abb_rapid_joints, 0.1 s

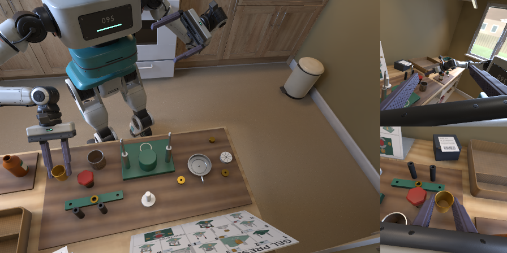R joints 18 70 -29 134 -156 85 76, 472 -385 98, 65 -30 -69, -42 -91 0, 42. L joints 29 36 6 122 -61 79 -4, 367 108 372, 5 -100 -8, -90 -8 42, 128. Torso joints 332. Base. Camera 937 -308 860, -40 44 -81, 61 78 12
T_ROB_R: MoveAbsJ [17.9,69.6,-29.2,134.4,-155.6,84.8,76.1], vmax, fine, tool0;
T_ROB_R: g_MoveTo 41.7;
T_ROB_L: MoveAbsJ [29.4,36.2,6.3,122.0,-60.5,78.7,-4.5], vmax, fine, tool0;
T_ROB_L: g_MoveTo 128.0;
Set_torso [331.8];
Set_base [0.0,0.0,0.0];

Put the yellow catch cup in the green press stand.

T_ROB_R: MoveAbsJ [24.8,63.5,-31.3,136.9,-153.5,89.3,69.0], vmax, fine, tool0;
T_ROB_R: g_MoveTo 38.7;
